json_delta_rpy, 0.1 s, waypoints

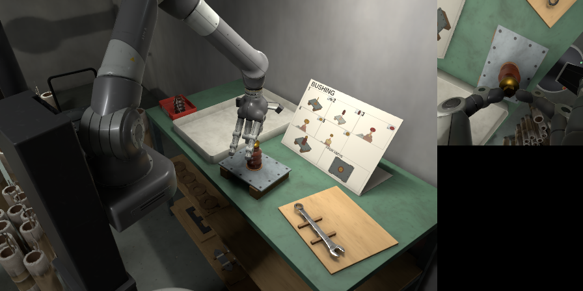R 572 11 183, 0 0 -100, -96 -29 0, 18, tips 0 -22 158, 30 124 158, 0 19 160, -30 122 160. Base. Camera -218 -651 885, 56 60 -58, 70 -71 -6

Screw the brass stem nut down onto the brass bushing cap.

{"arm": {"position": {"x": 2.0, "y": -1.0, "z": 0.5}, "rotation": {"roll": -0.1, "pitch": 0.1, "yaw": 50.8}, "thumb": {"thumb_x": 0.0, "thumb_y": 0.2, "thumb_z": 0.1}, "index": {"index_x": 0.0, "index_y": 0.5, "index_z": -0.4}, "middle": {"middle_x": 0.0, "middle_y": 0.8, "middle_z": -0.1}, "ring": {"ring_x": 0.0, "ring_y": 3.7, "ring_z": -2.9}}}
